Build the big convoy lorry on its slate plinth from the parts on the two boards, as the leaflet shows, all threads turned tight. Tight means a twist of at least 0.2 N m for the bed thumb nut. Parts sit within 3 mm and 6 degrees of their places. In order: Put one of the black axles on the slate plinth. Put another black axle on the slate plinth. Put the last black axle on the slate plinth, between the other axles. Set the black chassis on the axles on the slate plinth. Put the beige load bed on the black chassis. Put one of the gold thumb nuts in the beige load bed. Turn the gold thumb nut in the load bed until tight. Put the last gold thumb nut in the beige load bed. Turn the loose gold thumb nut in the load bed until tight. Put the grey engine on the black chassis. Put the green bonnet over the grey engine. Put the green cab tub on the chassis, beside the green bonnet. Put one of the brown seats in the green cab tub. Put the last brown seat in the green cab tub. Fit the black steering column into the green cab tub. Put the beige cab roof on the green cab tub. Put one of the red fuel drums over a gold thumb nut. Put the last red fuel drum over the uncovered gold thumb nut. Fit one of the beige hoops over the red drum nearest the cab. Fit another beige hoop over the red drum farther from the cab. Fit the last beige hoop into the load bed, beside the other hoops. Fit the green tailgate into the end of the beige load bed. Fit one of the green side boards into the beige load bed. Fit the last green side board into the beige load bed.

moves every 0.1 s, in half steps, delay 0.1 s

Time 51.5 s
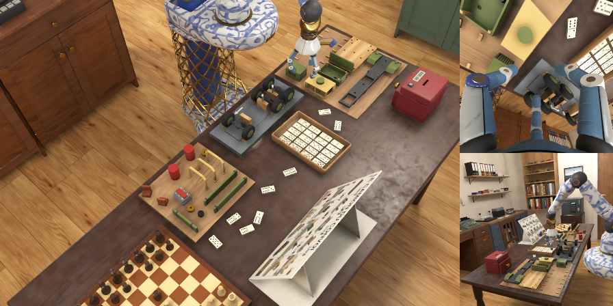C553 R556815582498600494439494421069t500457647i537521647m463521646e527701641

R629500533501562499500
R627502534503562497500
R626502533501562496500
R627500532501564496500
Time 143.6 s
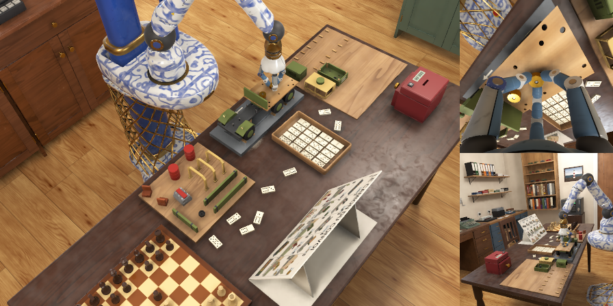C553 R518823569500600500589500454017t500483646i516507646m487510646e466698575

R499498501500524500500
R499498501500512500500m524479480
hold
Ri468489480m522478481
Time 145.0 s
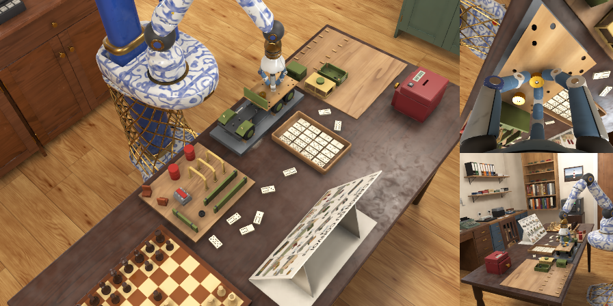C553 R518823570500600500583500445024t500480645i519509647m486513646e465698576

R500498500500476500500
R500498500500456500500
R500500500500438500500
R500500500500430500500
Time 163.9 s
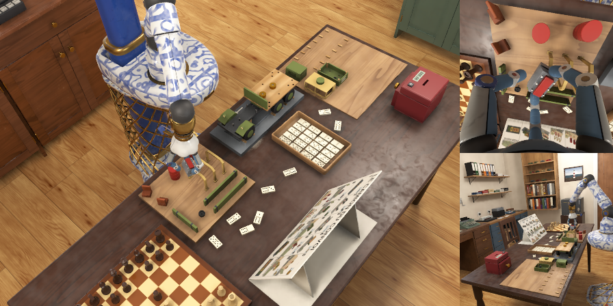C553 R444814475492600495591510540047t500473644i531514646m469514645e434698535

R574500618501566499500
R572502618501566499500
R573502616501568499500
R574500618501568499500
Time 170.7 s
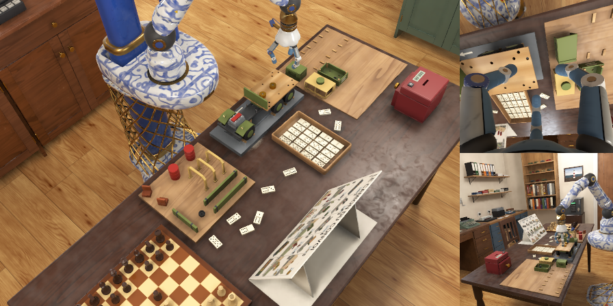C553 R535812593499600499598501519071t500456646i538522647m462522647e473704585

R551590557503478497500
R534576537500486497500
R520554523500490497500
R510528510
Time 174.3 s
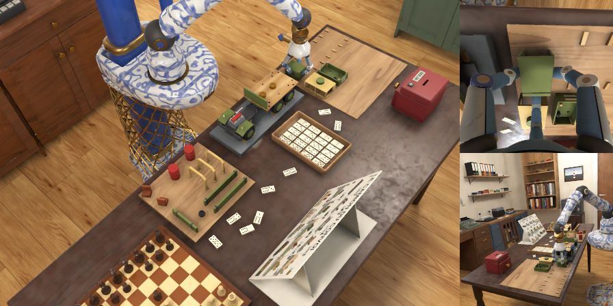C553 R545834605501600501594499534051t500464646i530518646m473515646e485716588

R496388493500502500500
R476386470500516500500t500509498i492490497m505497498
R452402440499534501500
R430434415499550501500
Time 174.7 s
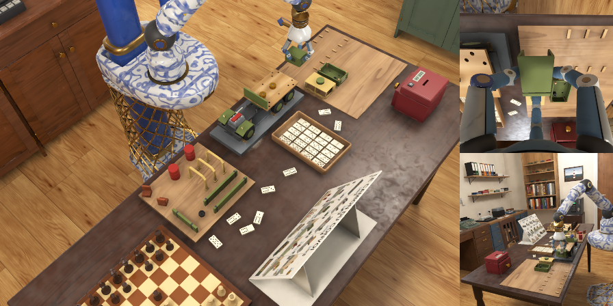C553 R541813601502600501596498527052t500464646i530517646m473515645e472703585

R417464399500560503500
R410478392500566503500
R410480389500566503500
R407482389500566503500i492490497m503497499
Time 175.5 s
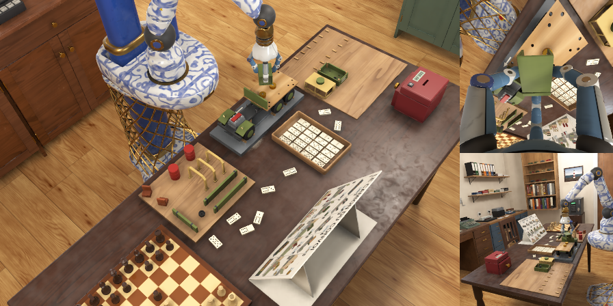C553 R506802558502600501581499441052t500464646i531517646m474515645e443687575

R409504391500566503500
R414524396500562503500
R423542408499556501500
R441546432499542501500m502497500
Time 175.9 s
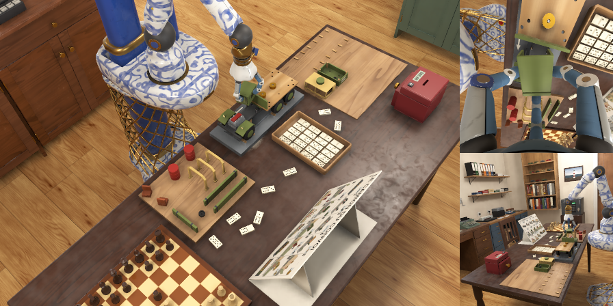C553 R488804536502600501546500411052t500464646i531516646m474515645e439687570

R462540456499526501500
R482524479499512501500e523508492
R493508493499504501500
hold
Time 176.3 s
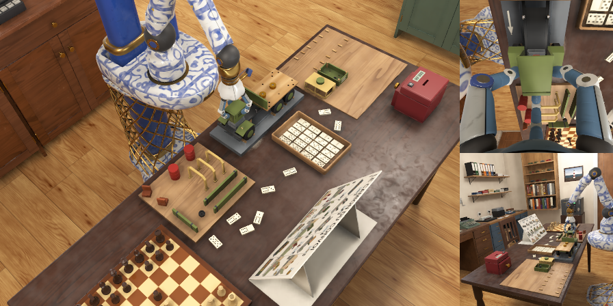C553 R481811528501600501531500405052t500464646i531517646m473515646e443688567

hold
R501500499
hold
hold
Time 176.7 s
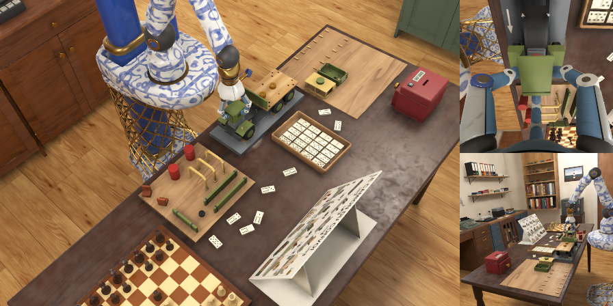C553 R481811527501600500530500405052t500464646i531517646m473515646e443688567

hold
Ri491491497m501497499
hold
hold
hold
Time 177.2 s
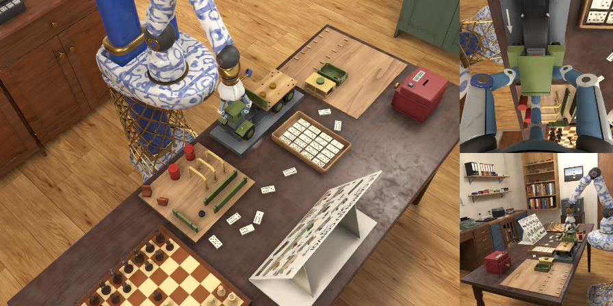C553 R481811527501600500530500405052t500464646i530517646m472514646e443688567

hold
R500500500
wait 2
R500502500
R501504499501500501500
R500504497
R500504497
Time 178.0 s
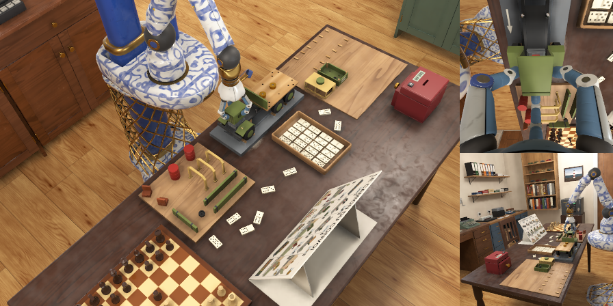C553 R481812527500600501530501405052t500464646i530517646m472514646e445689567

R499506499501502501500
R500508500
R500510500500500500500
R500510500
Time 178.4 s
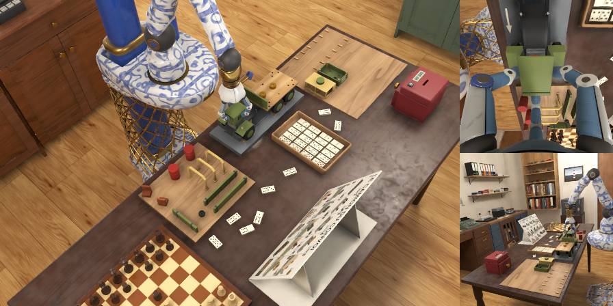C553 R481814527500600501530501405052t500464646i530517646m472514646e446689566

R500510500
R500510500
R500510500
R500510500
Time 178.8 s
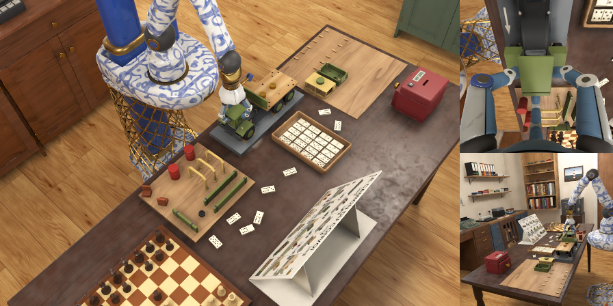C553 R481816527500600501530501405052t500464646i530517646m472514646e448690565

R500510500
R500510500
R500510500
R500510500
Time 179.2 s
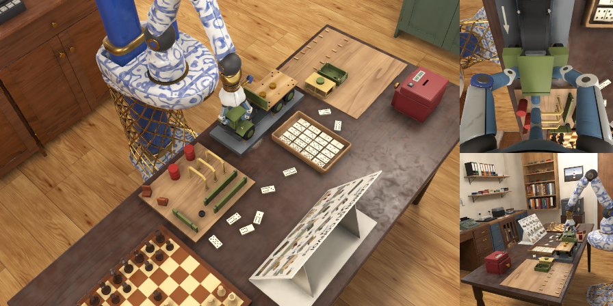C553 R481818527500600501530501405052t500464646i530517646m472514646e449691564

R500510500
R500510500
R501510501
R501508501
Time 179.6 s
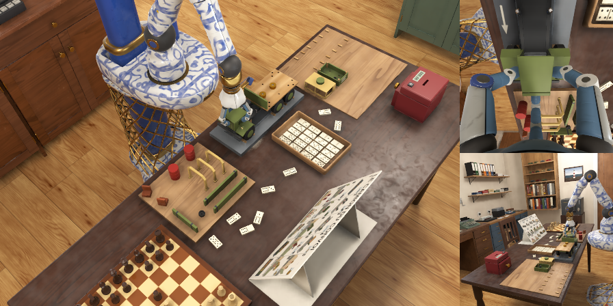C553 R481821527500600501530501405052t500464646i530517646m472514646e451692563

R500508500
R500506500
R500504500
R500500500
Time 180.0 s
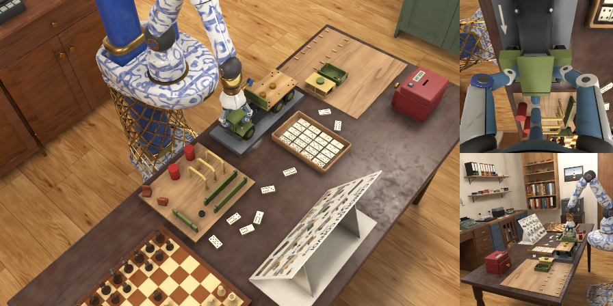C553 R481822527500600501530501405052t500464646i530517646m472514646e452692562

hold
Ri492490497m503499500
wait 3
Rt500507498i495493498m502499499
Rt500502500i498498500m501500500
Rt500499500i501500500m499500500
Rt500499500i501501500m499501500
Rt500498500i502501500m498501500
R500500500t500498500i502501500m497502500
Rt500495500i504502500m493504500
Rt500495500i504502500m493505500
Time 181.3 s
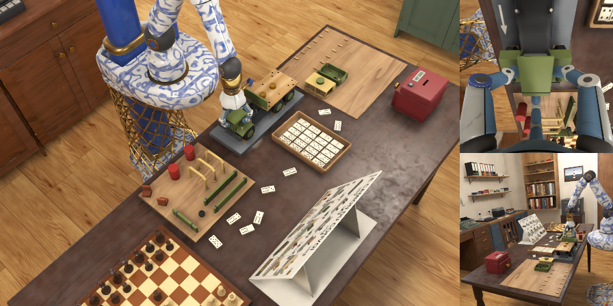C553 R481822527500600501530501405060t500460646i533519646m469517646e452692562

Rt500498500
hold
hold
hold
R500474500t500497500i504502500m497502500
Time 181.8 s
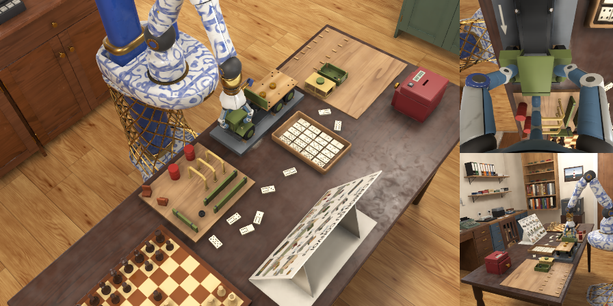C553 R481822527500600501530501405068t500458646i536520646m464521646e452692562

R504446504500496500500t500491500i508505500m492505500
R525430520499478501500t500486500i513508500m488507500
R554434540497454503500t500483500i515509500m485509500
R580458561494430503500t500482500i516509500m484509500
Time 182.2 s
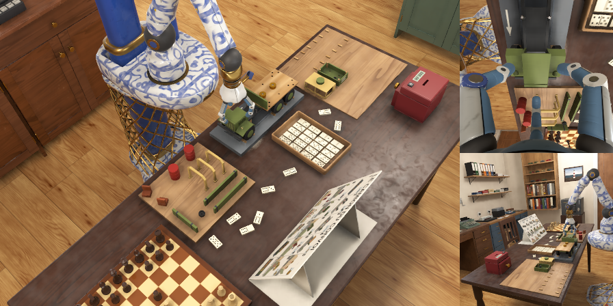C553 R485811530500600500540500408089t500447647i545526647m455526647e444688569

R597482575494414503500t500481500i516509500m484510500
R606496581494408503500t500488500i513507500m487507500
R607498583493408501500t500491500
R606500584493408499500
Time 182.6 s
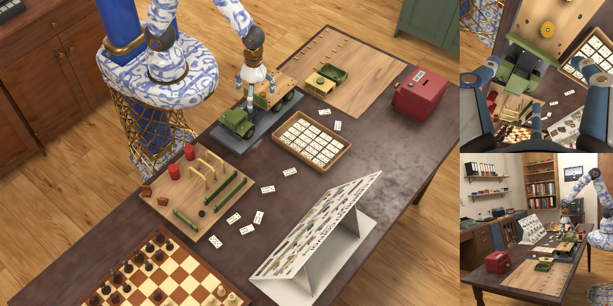C553 R505807545499600495586498448130t500427647i563536647m437536647e451690573

R606500584493406496500t500498500
R604500583494408494500t500501500
R604500583496408493500
R604500583496408493500
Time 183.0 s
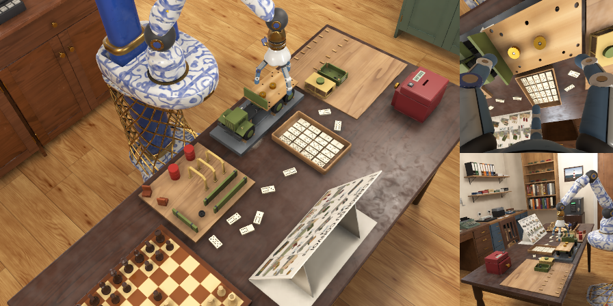C553 R527807563505599491599496513135t500424647i565537647m435537647e461695576

R604500580497408492500
R604502580499408490500
R604504577499408490500
R601510577501406490500
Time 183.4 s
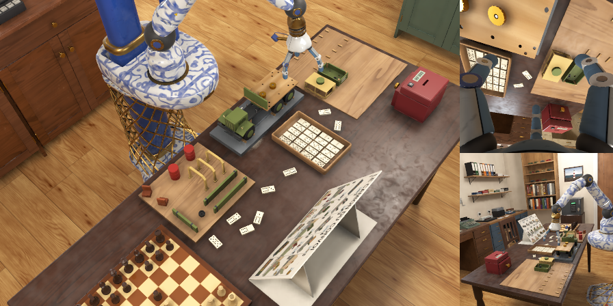C553 R549807581515599496568493573134t500425647i565537647m435537647e473703576

R599522574501408490500
R597542570504416490500
R594562570504422490500
R586580561506430492500
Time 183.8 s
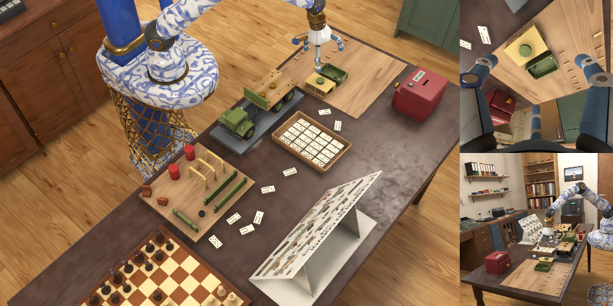C553 R570813597519598508511490599134t500425647i565537647m435537647e488721573

R575586553504438493500
R558574538504454493500
R538554527504470496500
R520528511503484497500
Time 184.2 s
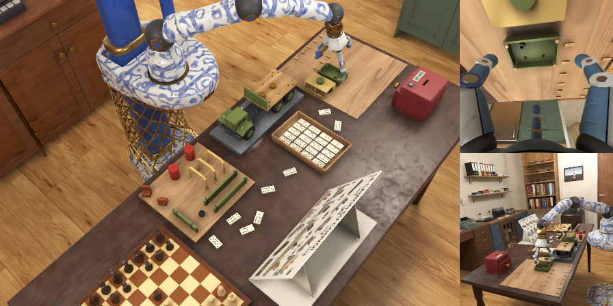C553 R584829608517597518470487595134t500425647i565537647m435537647e499744576

hold
R500500497500500497500
R499500499
hold
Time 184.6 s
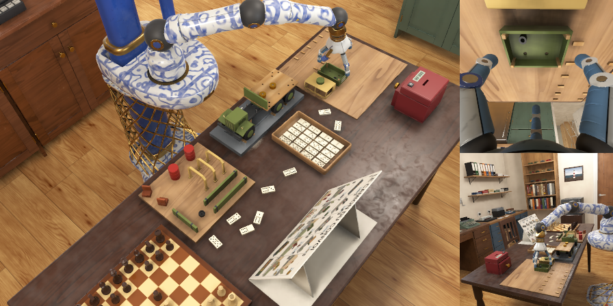C553 R585831608517597520466487593134t500425647i565537647m435537647e500746576

hold
hold
R499514499
R500530497501500499500
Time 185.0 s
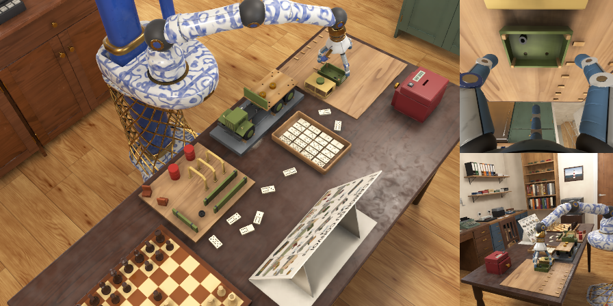C553 R585831608517597520466487593134t500425647i565537647m435537647e500746576

R500536497
R501530499
R500518500
R500506500
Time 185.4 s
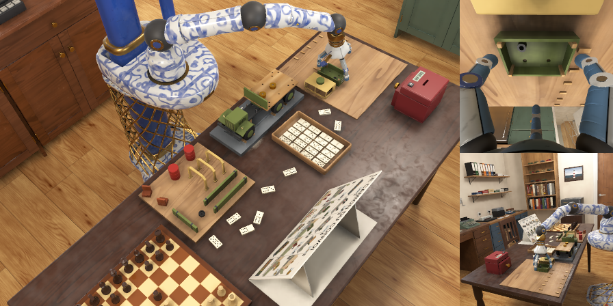C553 R585838608517596520466487593134t500425647i565537647m435537647e501750575

hold
Rt500503500i498499500m502499500
Rt500508500i493496500m507496500
Rt500511500i490494500m510495500
Rt500509500i490495500m510495500
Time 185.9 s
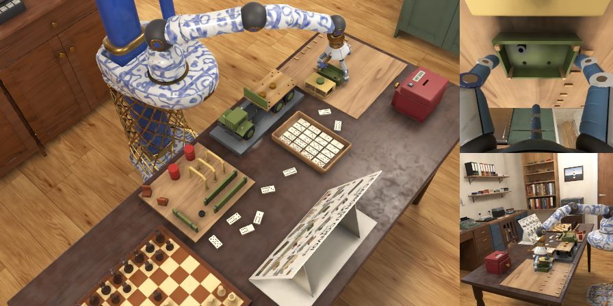C553 R585838608518596520466487593124t500430647i561535647m439535647e501750575

Rt500501500i501501500m510495500
Rt500497501i497497501m501499501
Rt500501501i493493501m504498501
Rt500506501i487490501m507496501
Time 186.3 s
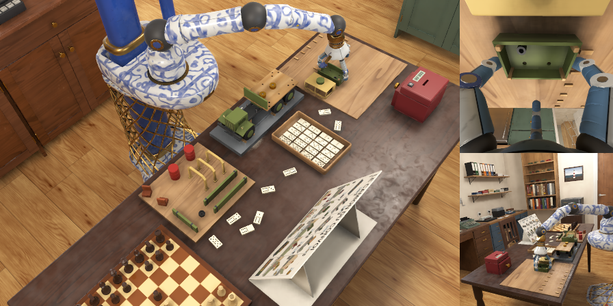C553 R585838608518596520466487593116t500431647i558534647m447531647e501749575

Rt500508501i490493501
Rt500514500i488490500m510494499
Rt500515500i488488500
Ri489487500m505497499
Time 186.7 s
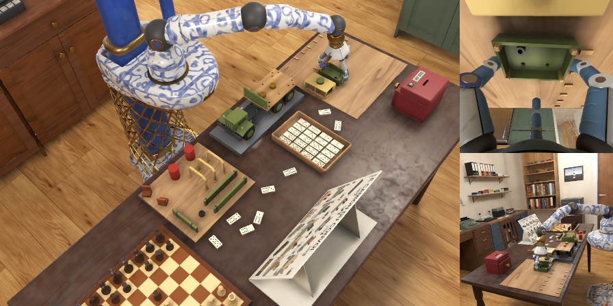C553 R585838608518596520466487593105t500433647i554535647m457525647e501749575

Rt500511501i489484500
R500496500
R500476500
R500450500
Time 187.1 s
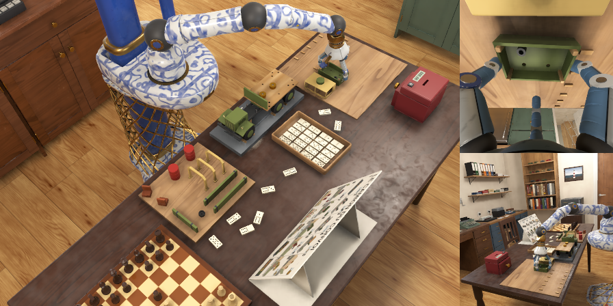C553 R585838608518596520466487593102t500433647i554535646m460523647e500748575

R499418499i491484500m499500500
R496398496t499510500i493485500m498501500
R479390484i493487500m497502500
R456396470t499509501
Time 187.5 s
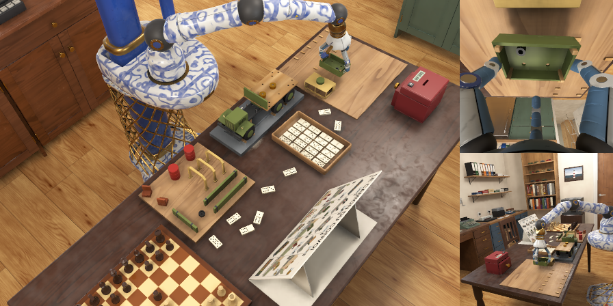C553 R585820607518596520466487593104t500433646i555533646m459524647e496736573

R425428450t499509501
R403462436t499510501i490487501
R391482427t499512501i489486501m502499500
R390486426500498503500t499512501i488485501m503498500
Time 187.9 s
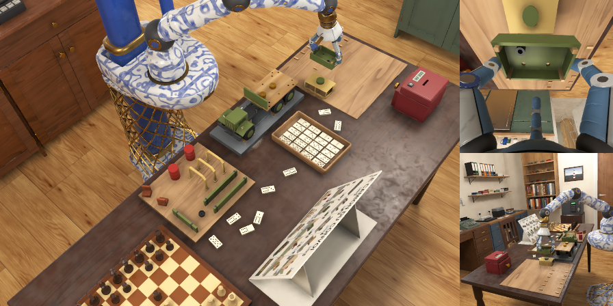C553 R569807597519596520466487593105t500433646i556533646m457525647e482715562

R389488424t499512501e415430460
R390488426500498503500t499512501
R390488426500498503500t499512501
R390488426t499511501i490485500
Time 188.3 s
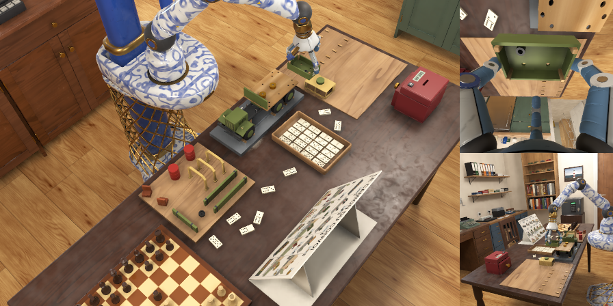C553 R546804581519596520465488593103t500433646i556533646m460523647e463701554

R390488426500498503500t499511501m499501500
R390488426t499510501i491486501
R390492426500498503500t499510501i491488501m498501500
R391494427t499510501m498501500
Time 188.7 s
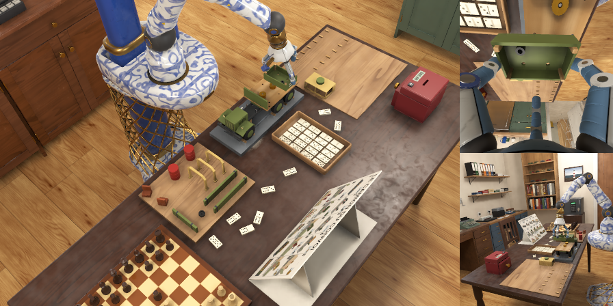C553 R523802565519596520465488593104t500433646i556533646m459524647e444692552

R396500429499498501500t499510501
R403508436t499511501i488486501m501499500
R428518453t499512501m502499500
R456524470t499512501
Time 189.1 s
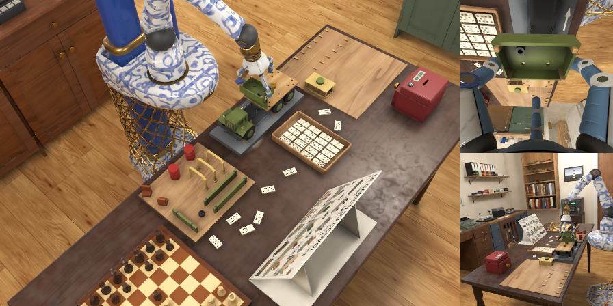C553 R502803551519596519464489593104t500433646i556533646m458524647e431688554

R480518486t499512501
hold
hold
Rt499511501i489486500
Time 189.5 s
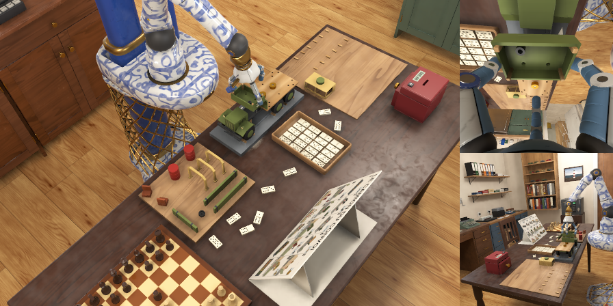C553 R499806549518596519464488592103t500433646i556533646m459523647e431689553

hold
Rt499511501i490487501m499500500
hold
Rt499510501m498501500
Rt499510501
Rt499510501m499501500
Rt499512501i488486500m501500500
Rt499512501m502499500
Rt499512501
R500504500t499512501i488485501
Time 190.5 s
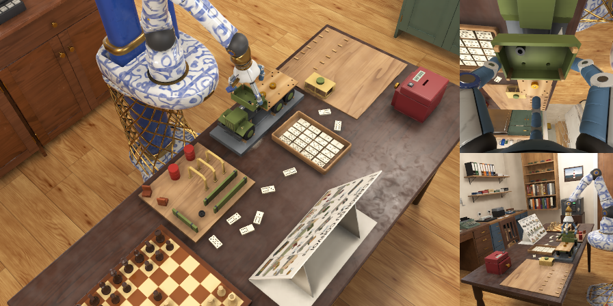C553 R499806549518596519464488592104t500433646i556533646m459524647e431689553

R501508501t499511501i490486501
R501512501501502501500t499511501i490487501m499501500
R501512501t499510501i490488501m498501500
R503510500t499510501
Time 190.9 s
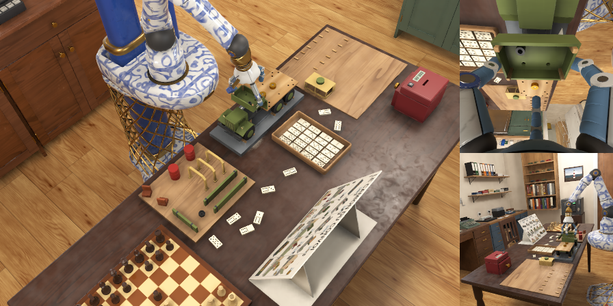C553 R499808549518596520464488593104t500433646i556533646m459524647e432690551

R503510500500502500500t499510501i490487501
R503510503t499511501i488486501m501499500
R503510503500502500500t499512501m502499500
R501508501t499512501i488485501
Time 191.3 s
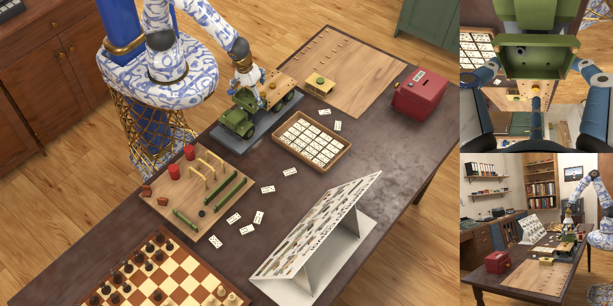C553 R500810549518596520465487593104t500433646i556533646m458524647e434691549

Rt499512501
R500504500
R500508500t499511501i490486501m499500500
R500512500
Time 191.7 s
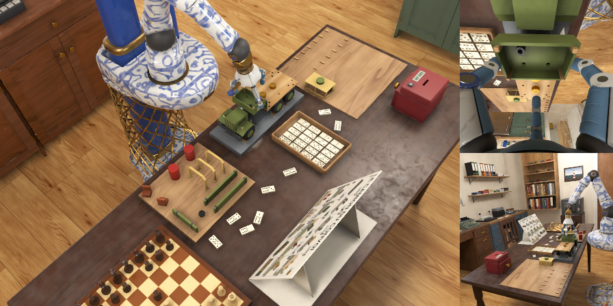C553 R500811549518596519466488593103t500433646i556533646m460523647e434691548

R500510500t499510501i490487501m498501500
R499510499t499510501
R499510499t499511501i489487501m500501500
R499510499t499512501i488486500m501500500
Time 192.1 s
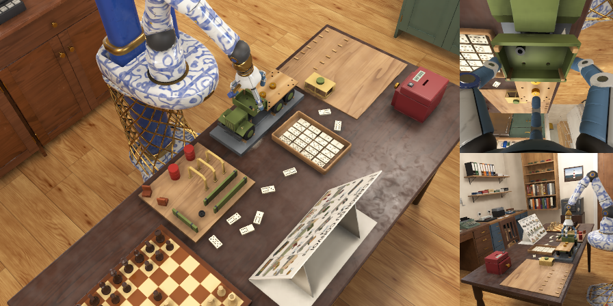C553 R500814549518596520466487593105t500433646i557533646m458524647e435692546

R500508500t499512501m502499500
R500508500t499512501
R499510499t499512501
R499510499t499511501i489486501m499500500
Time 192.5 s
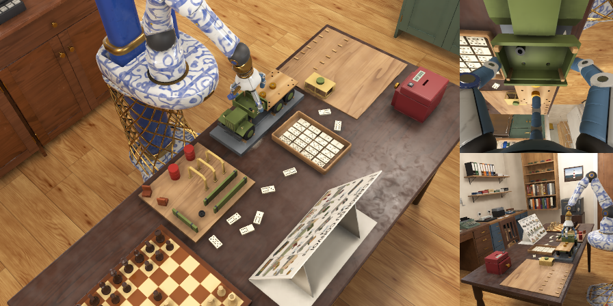C553 R500816549518596520466487593103t500433646i556533646m460523647e437693544

R499508499t499510501i490487501m498501500
R500506500t499510501i491488501
Rt499510501m498501500
R500504500t499511501i489487501m500500501
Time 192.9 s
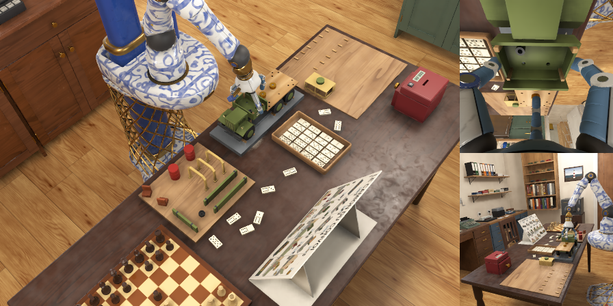C553 R499818549518596520466487593104t500433646i557533646m458524647e437694544

R500508500t499512501i487486501m502499500
R500510500t499512501
R499510501t499512502
R497510500t499512501i488486501
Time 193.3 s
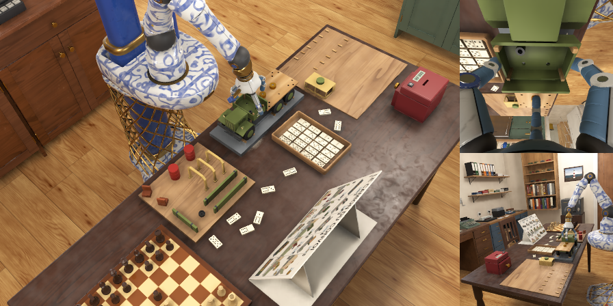C553 R499820549518596520466487593103t500433646i556533646m459523647e439695542

R500510500t499511501i489486501m499500500
R500510500
R500510500
Rt499511501i490487501m499501500
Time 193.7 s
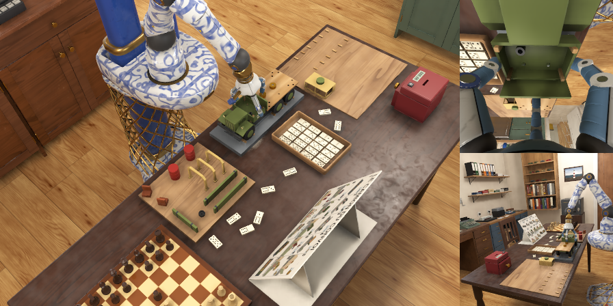C553 R499822549518596519466488593103t500433646i556533646m459523647e440696541

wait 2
Rt499510501i490490501
Rt500504501i496495501
Rt500499500i501500500
Rt500499500i501500500m499500500
Rt500498500i502500500m498501500
Rt500498500i502501500m497502500
Rt500496500i504502500m495503500
Rt500494500i508504500m486508500
